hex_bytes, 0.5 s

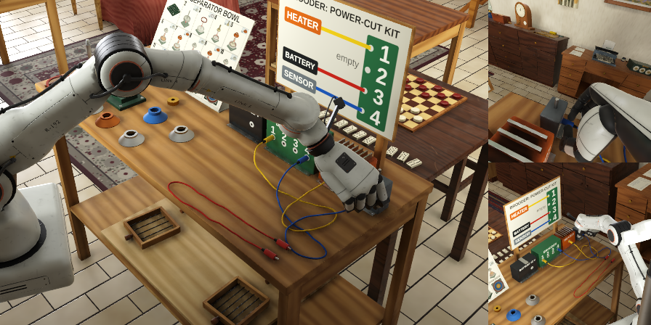R 297 914 1095, 27 93 24, 66 0 -75, 3, tips 26 49 155, 25 83 158, 9 64 89, -15 61 79, -32 59 72. Base. Camera 951, 0 59 81, 100 0 0

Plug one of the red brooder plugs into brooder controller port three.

7E67D16027F98108FDEA97FA7DE8007FD82F7FA8007FD8748047E487A8047F1857800800800
